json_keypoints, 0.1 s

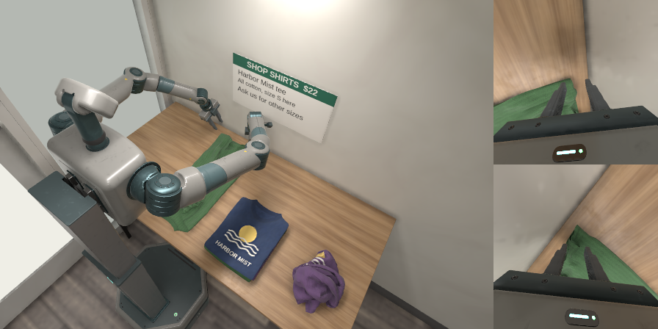R 793 -108 76, 17 15 -98, -82 -53 -22, 44. L 792 138 97, 32 -14 -94, 95 1 32, 48. Base. Camera -194 -705 1319, 53 33 -78, 57 -82 4
{"right": {"points": [773.2, -125.9, 193.3, 819.2, -91.4, 83.3, 767.1, -125.4, 69.3]}, "left": {"points": [754.0, 154.8, 209.1, 824.7, 138.6, 107.6, 759.9, 138.0, 85.6]}, "base": [0.0, 0.0, 0.000]}

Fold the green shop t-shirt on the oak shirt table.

{"right": {"points": [770.0, -136.7, 191.0, 823.5, -102.7, 84.2, 766.9, -126.6, 67.2]}, "left": {"points": [753.9, 148.9, 202.5, 825.5, 130.6, 102.0, 761.0, 130.2, 79.4]}, "base": [0.1, 0.0, 0.000]}
